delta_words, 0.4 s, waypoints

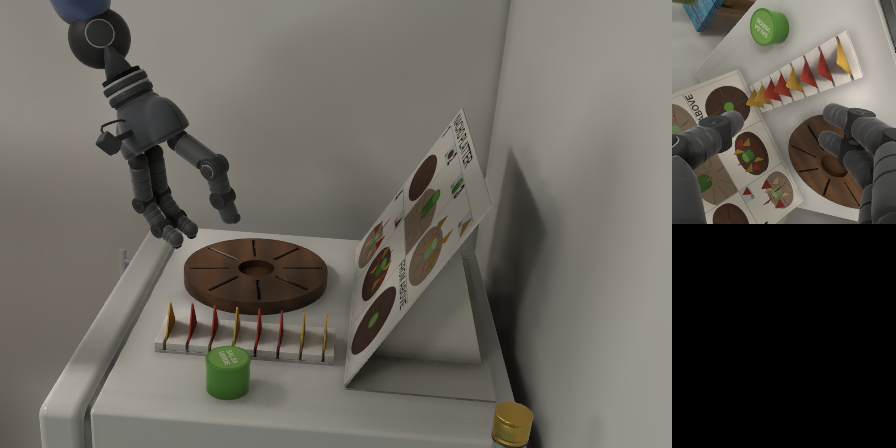R -150 441 1018, 51 84 -18, -68 53 51, 78, tips 0 -52 177, 15 48 178, -15 48 178. Camera 607, 2 39 92, 100 -6 0

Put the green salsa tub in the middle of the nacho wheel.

R right 12 down 27 near 66 tipaway 17 cw 20 tipright 2 close 2t500502500i500501500m500501500
